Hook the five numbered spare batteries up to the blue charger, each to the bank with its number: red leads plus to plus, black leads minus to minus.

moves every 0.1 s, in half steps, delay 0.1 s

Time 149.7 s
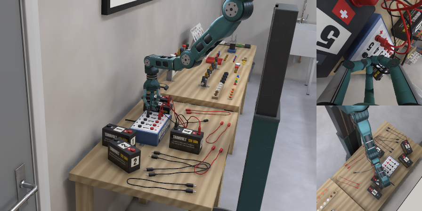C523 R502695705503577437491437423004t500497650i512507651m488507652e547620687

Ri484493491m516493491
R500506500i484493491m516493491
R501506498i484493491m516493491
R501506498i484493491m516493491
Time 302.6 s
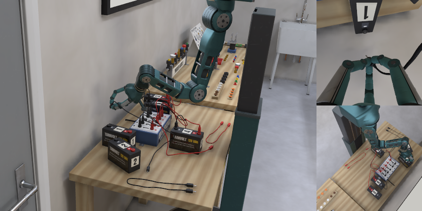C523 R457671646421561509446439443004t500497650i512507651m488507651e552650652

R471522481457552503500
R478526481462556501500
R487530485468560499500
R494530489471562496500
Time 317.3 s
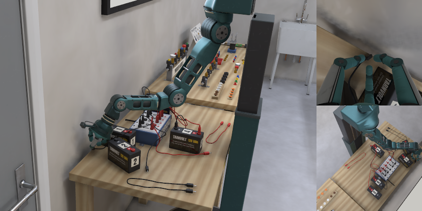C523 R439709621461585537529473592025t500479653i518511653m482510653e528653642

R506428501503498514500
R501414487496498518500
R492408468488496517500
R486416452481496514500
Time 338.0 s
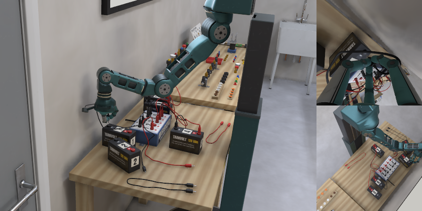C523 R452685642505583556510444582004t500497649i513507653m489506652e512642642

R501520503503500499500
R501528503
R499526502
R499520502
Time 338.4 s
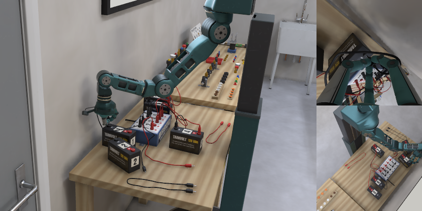C523 R452689642506582557509443581004t500497649i513507653m489506652e513642642

R499514502500500500500
hold
hold
R500508500
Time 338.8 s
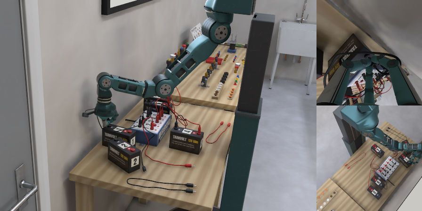C523 R452691643506582557510442581004t500497649i513507653m489506652e513642642

R499508502
hold
R499508502
R499510502
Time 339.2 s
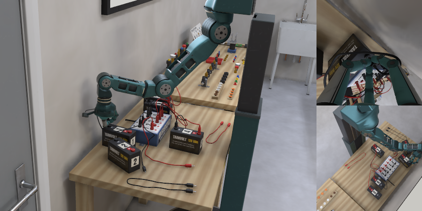C523 R452691642506582557510442581004t500497649i513507653m489506652e513642642

hold
hold
R499500502i481489489
Rt500499500i486492492m512493493
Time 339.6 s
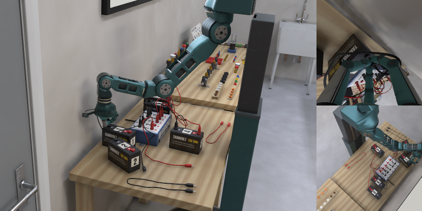C523 R452691642506582557510442581004t500497649i513507653m489506652e513642642

R499500502t500490502i496498496m502499497
R500496500496500500500t500484504i503502499m495503500
R501484503480500502500t500484504i505503499m494503500
R500468509462500503500t500491502m494503501
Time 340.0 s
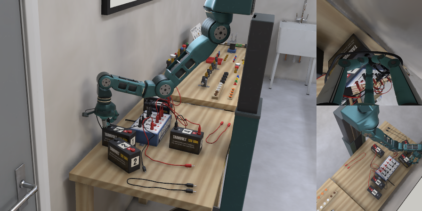C523 R452690642506585553510447584018t500483652i515509652m485509652e513643644

R502462516452500505500i504502500m497502501
R502464520452500505500
R501476513469500502500
Rm501500500
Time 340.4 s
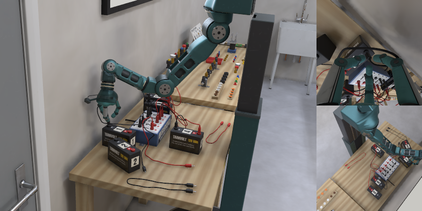C523 R452684645502597525511475596024t500480653i518510652m482510653e514646653

hold
hold
R500500500
hold
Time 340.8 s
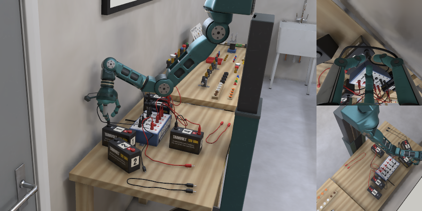C523 R452683644503597524511475596024t500480653i518511652m483510653e514645653

R501500503i500500501
R501502503
Ri499500500
hold
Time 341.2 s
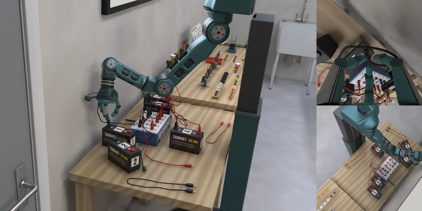C523 R452684645503597525511475596024t500480653i518510653m483510653e514646653

hold
hold
Rt500502500i499499500m502499500
Rt500505500i496498500m505497500
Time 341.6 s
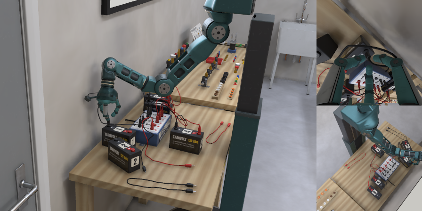C523 R452684645503597525511475596023t500480653i517510652m483510653e514646653

R498500499t500505500
Rt500505500i496498500m505497500
Rt500505500i496497500m505497500
Rt500505500i496497500m505497500
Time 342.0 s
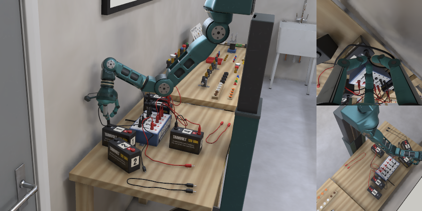C523 R452684645503597525511475596013t500486653i514508653m488507653e514645653

Rt500505500i495497500m505497500
Rt500505500i495497500m506497499
R500502500t500505500i495497500m506497499
R500508500t500505500i494497499m506496499
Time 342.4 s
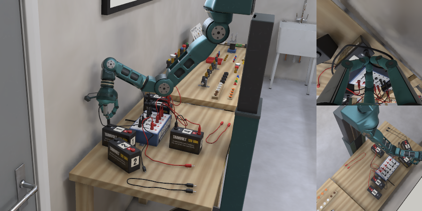C523 R452684645503597525511475596002t500491653i510505653m492505654e514645653

R501514498t500506500i494496499m507496499
R501518498t500506499i498499498m503498498
R501522498t500505498i493496497m507496496
R500524500t500508496i488493494m513493493
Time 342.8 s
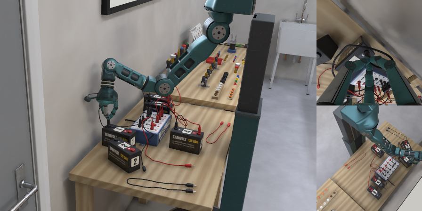C523 R452685644503597525511475596000t500497653i509505654m492505655e514646653

R499522502t500509495i484491491m517490490
R499518502t500509495i484491491m518490490
hold
hold
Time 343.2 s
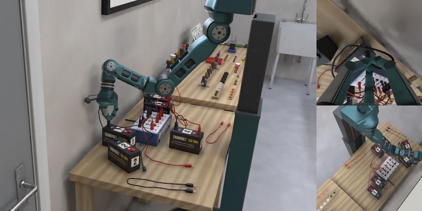C523 R452686644502597525511475596000t500497652i508505654m492505655e514646653

R497502501500500500500t500507495i486492491m516491490
R500502500t500499498i494496495m508496494
Rt500488500i505503498m496503497
R499502502t500483501i510506499m490506498
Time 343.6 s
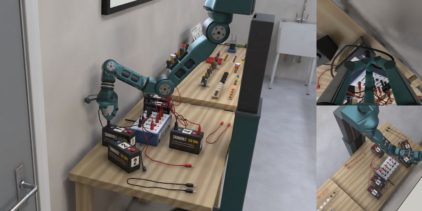C523 R452686644503597525511475596001t500494651i509505653m491505653e515646653

R500494500t500485501i511506499m489506498
R501482498i511506500m490506500
R501466494i506503500m496502500
R499456493
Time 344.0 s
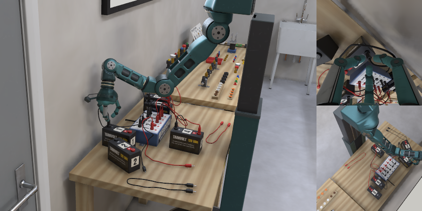C523 R452683644502597525511475596027t500479652i520511652m481511652e514645653

R498466495
hold
Ri501500501
Ri500500501
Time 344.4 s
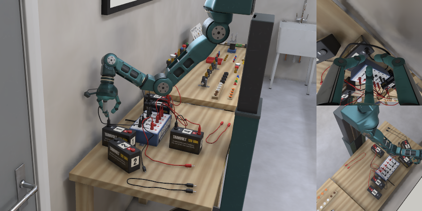C523 R452678643502597525511475596027t500479652i520512652m481511652e513644652

Rm500500501
hold
R499500497i499499500
hold
Ri499499500
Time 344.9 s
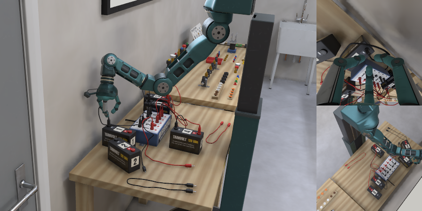C523 R452678643502597525511475596027t500479652i519511653m481511653e512644652

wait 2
R500494500
R500482500e502484501
R500466500e502466501
R500458500e502456501
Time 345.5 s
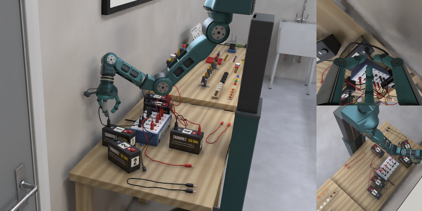C523 R452677643502597525511475596026t500479652i519511653m481511653e512643652

R502466501e502464501
R500480500e502480501
Re502494501
hold
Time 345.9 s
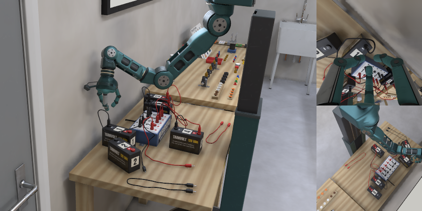C523 R452670643502597525511475596026t500479652i519511653m481511653e512636652

R500500500
hold
R501500498499498502500
R499496482499490506500
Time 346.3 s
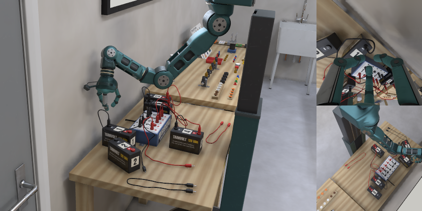C523 R452670643502597525511475596026t500479652i519511653m481511653e513636652

R494492458500476511500
R490490432501460518500
R487488416504448526500
R486492413507442529500
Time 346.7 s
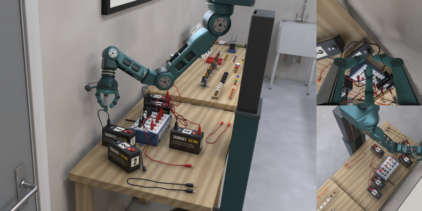C523 R450668633488596524493475597026t500479652i519511653m481511653e515637647

R485496419509438530500
R485504430510438526500
R484512436514436523500
R484520443516436522500
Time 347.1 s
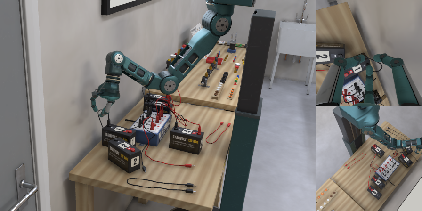C523 R446668616459589519459464584026t500479652i519511653m481511653e518638640

R486526446519438521500
R491532450521438518500
R495534452521436516500
R500536456520436513500
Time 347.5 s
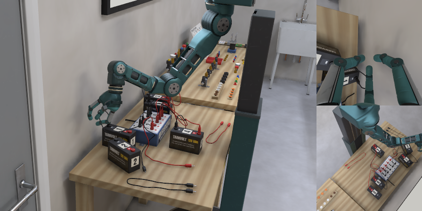C523 R443673606443581510436448557026t500479652i519511653m481511653e521639637

R503538458521436511500
R507536459521434511500
R510534456521434511500
R514532458521434511500
